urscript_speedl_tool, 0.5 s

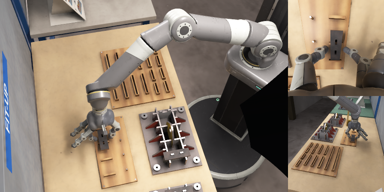R -140 1442 683, 0 98 -19, -97 -4 -22, 46, tips 0 -36 176, 30 124 157, 0 34 178, -30 123 158. Base. Camera 1477, 2 85 53, 100 -3 0

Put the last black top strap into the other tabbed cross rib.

speedl(in_tool([-0.004, 0.000, 0.017, 0.00, 0.00, 0.00]), a=5)
rq_move(186)
set_thumb([0.000, 0.008, 0.000])
set_index([0.000, 0.000, 0.000])
set_middle([0.000, -0.007, 0.000])
set_ring([0.000, 0.000, 0.000])
set_base([0.000, 0.000, 0.000])
